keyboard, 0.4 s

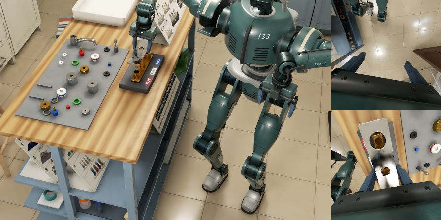R -107 1331 1714, -10 99 3, -95 -10 31, 56. L 402 1228 1232, 0 100 0, 82 0 -57, 110. Base. Camera 1485, 0 71 70, 100 0 0

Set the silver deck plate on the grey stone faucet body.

R> a1 f11 x10
